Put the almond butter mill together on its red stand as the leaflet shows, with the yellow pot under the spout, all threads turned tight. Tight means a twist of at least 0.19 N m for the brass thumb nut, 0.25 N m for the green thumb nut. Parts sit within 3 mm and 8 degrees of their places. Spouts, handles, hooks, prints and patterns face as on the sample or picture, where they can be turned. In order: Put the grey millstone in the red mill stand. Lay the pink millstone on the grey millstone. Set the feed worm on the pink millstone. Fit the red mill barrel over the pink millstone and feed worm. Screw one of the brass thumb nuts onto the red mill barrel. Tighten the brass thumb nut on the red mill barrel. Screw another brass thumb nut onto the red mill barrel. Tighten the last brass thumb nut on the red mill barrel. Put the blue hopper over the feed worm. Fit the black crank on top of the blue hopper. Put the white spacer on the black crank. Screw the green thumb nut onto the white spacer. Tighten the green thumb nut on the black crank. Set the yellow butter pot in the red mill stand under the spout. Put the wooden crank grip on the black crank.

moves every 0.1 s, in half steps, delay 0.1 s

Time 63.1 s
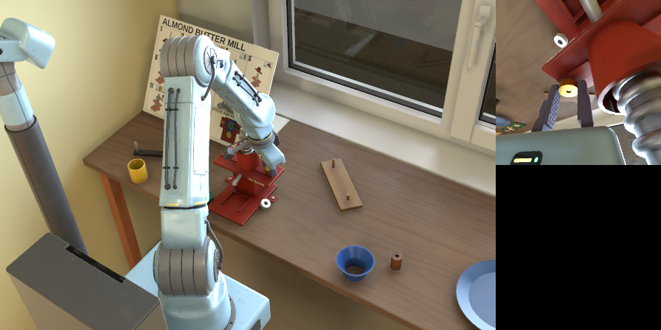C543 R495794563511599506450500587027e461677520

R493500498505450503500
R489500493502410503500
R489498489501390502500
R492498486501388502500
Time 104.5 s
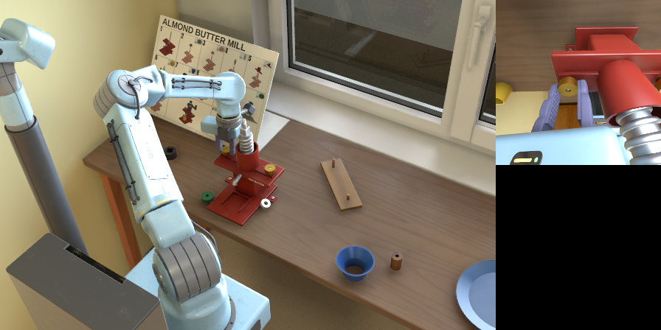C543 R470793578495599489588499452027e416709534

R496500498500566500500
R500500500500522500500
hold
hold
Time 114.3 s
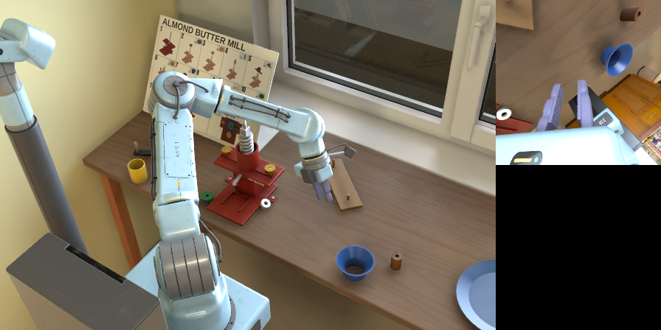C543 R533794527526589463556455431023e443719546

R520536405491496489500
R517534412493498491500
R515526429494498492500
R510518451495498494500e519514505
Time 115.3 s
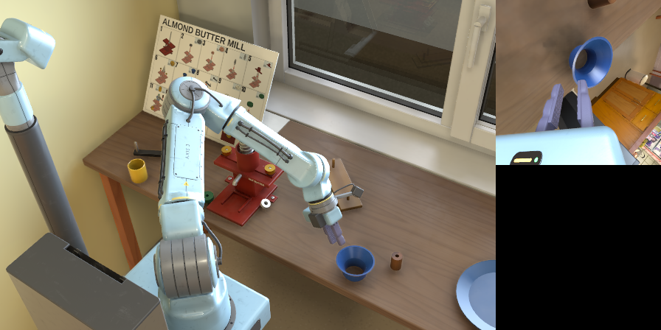C543 R538804503536583457553445436023e450725549

R513536484
R512538486
R508530491
R503516495
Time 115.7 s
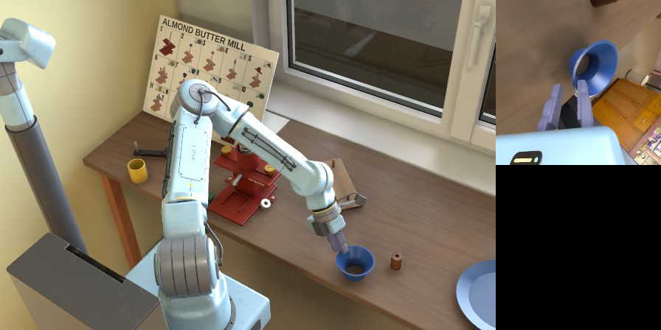C543 R540810501535583457553444436023e455728549

R502506499
hold
R498500501500500500477
hold
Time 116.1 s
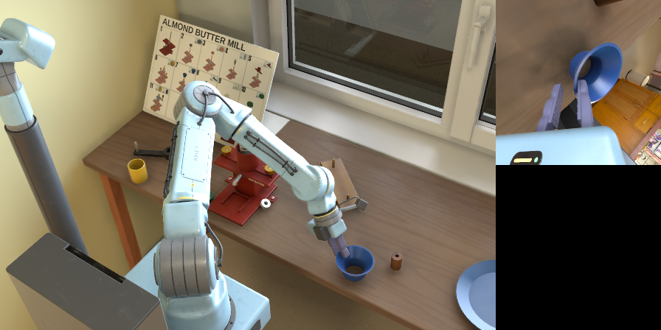C543 R540812500536583457553444436023e456729550

R500500500
hold
hold
hold
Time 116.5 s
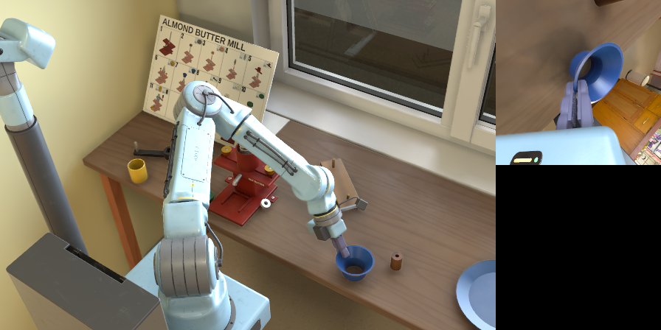C543 R540812500535583457553445436004e456729550

hold
hold
R500474500
R495450504500498500500
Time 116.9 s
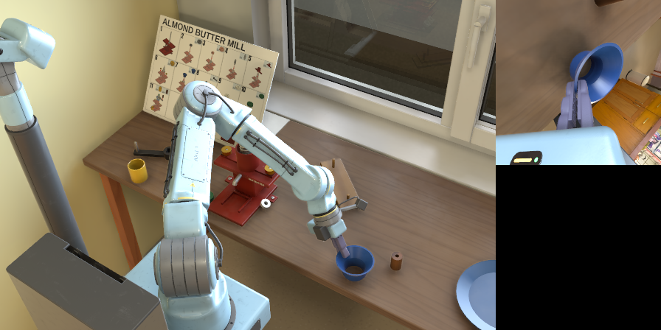C543 R540811500535583457553445436003e456729550

R478438520500490500500
R460436539500482500500
R447434552500478500500
R443434557500476500500
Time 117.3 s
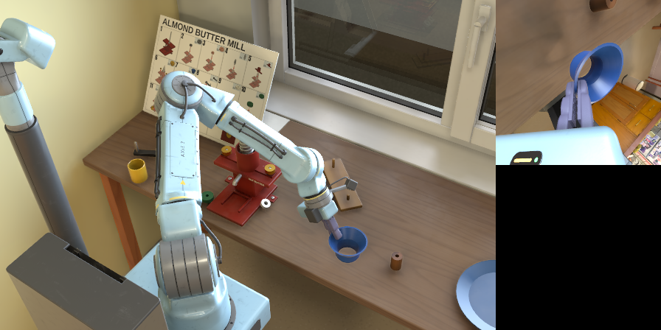C543 R534798506539584461559445441003e447719547

R439434558497474500500
R441436557497474500500
R443434557500474500500
R442434559500474500500
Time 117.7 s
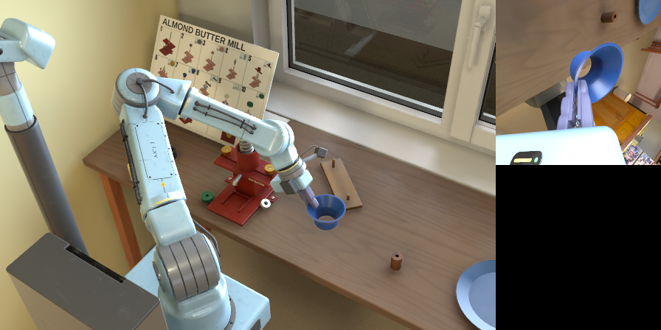C543 R521783519546583469570445454003e425710538

R442434559500474500500
R443436557500474500500
R445436556500474500500
R445436556499474498500
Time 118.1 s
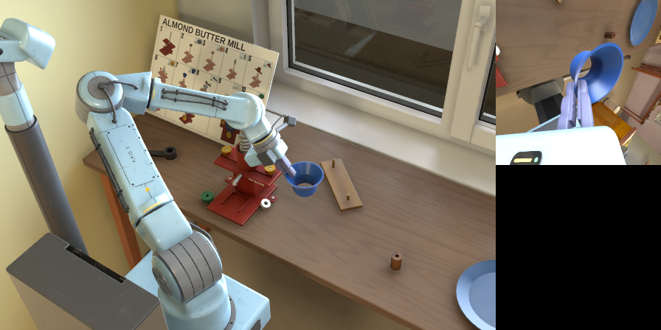C543 R509769532551584479578445469003e408702526

R445434559499474498500
R443434557500474500500
R445434556500474500500
R443434557500474500500
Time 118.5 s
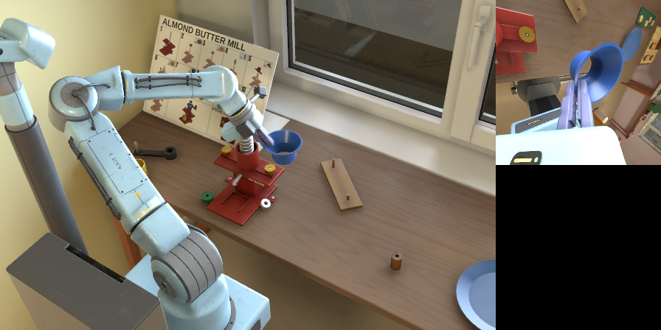C543 R496754544554583490582445485003e398697515

R443444560500474500500
R440454565500472500500
R436474568500472500500
R440494565502474499500e489496483
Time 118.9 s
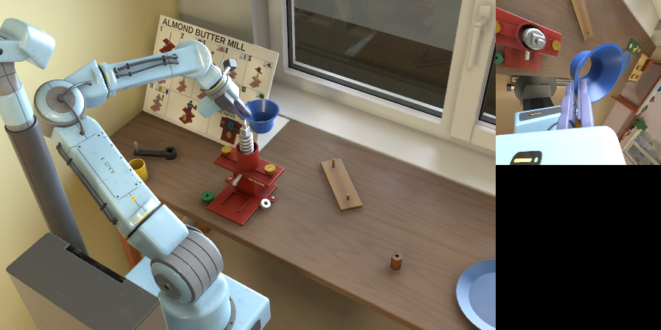C543 R483743558555583501583445503003e393692506

R451508554502478499500e493502491
R466512534500484500500
R482510519
hold
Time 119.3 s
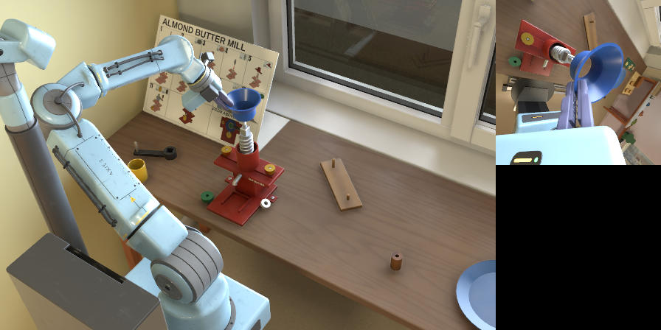C543 R474744568555583509582445515003e391693503

hold
hold
R502520499501500502500
R502542499
R500558500
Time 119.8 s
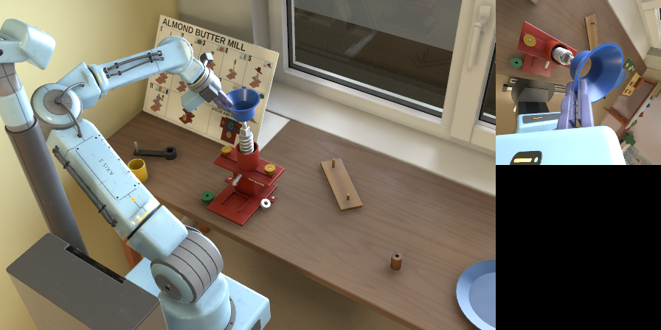C543 R474746569554584509582445514003e391693504

R500564500
R500568500
R500566500
R499558498
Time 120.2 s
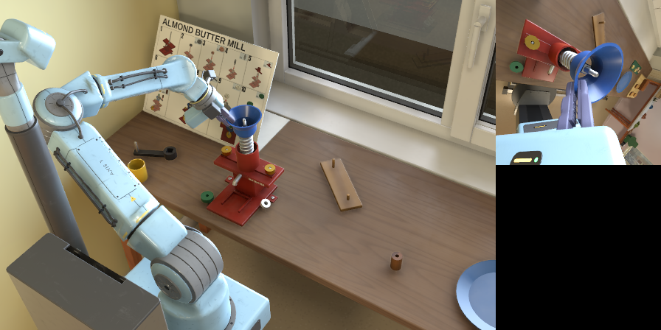C543 R474760569554584509582445514003e389699508

R499550498
R502536499
R502524499
R500518500
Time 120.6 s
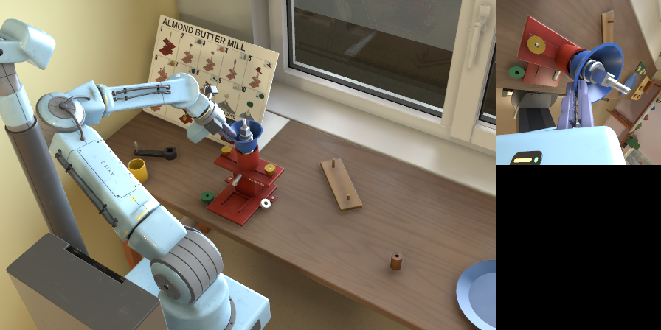C543 R474771568554584509582445514003e388704511

R498516501
hold
hold
hold
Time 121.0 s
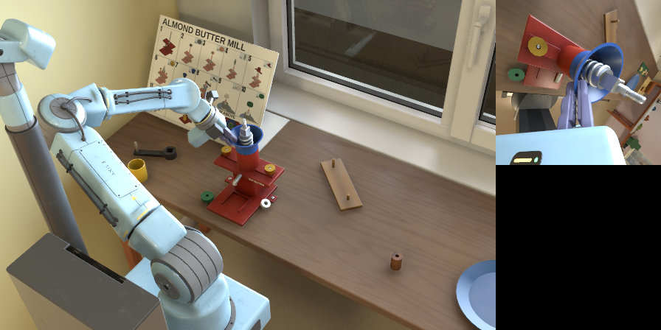C543 R474774568554584509582445514003e388706512

R500500500498500501510
R500500500498500501508
R500502500500500500500
hold
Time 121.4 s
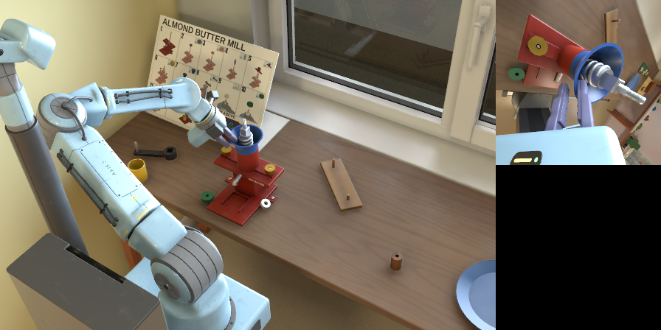C543 R474774568554584509583446515014e388705512

hold
R500500500
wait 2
R489476499
R476456501501500502500
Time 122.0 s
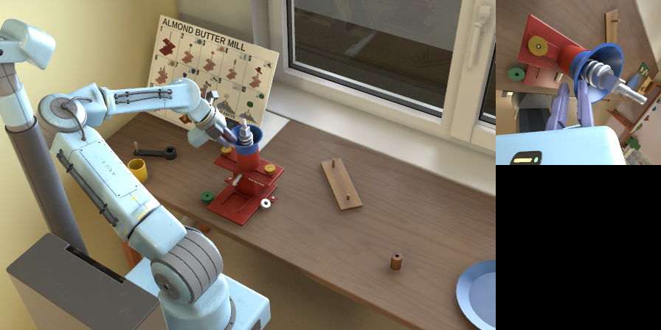C543 R474774568554584509583446514014e388706512

R453462524506496511500
R436486551513494520500
R431524564515492526500
R436556564515490526500
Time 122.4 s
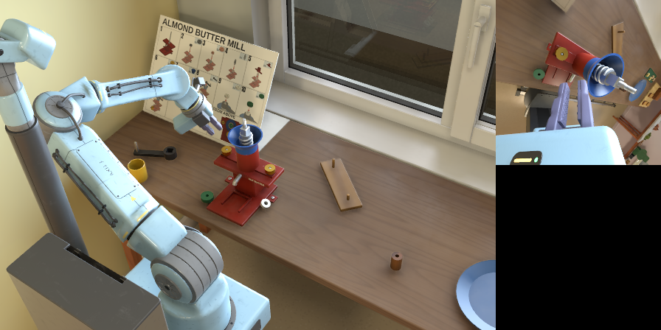C543 R462768576545588516587453514014e388701508

R440572565517490528500
R440574563517492528540
R440576563517490528540
R439576561517490528540
